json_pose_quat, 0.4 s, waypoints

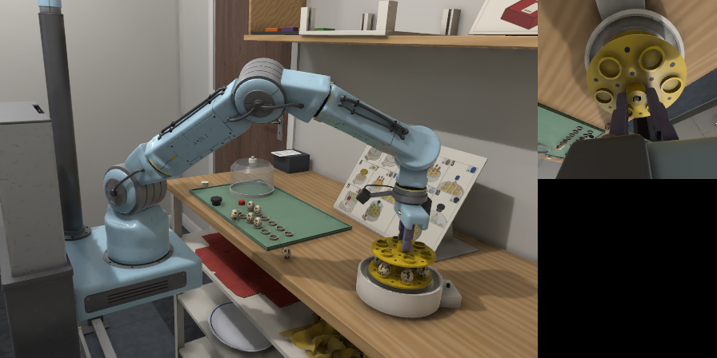R 496 -434 133, 0 1 -100, -58 -82 -1, 24. Base. Camera -208 -975 514, 53 80 -30, 84 -54 4
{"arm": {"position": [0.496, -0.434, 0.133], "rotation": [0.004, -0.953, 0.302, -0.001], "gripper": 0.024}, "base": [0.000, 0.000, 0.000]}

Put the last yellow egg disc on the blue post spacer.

{"arm": {"position": [0.495, -0.435, 0.125], "gripper": 0.039}}
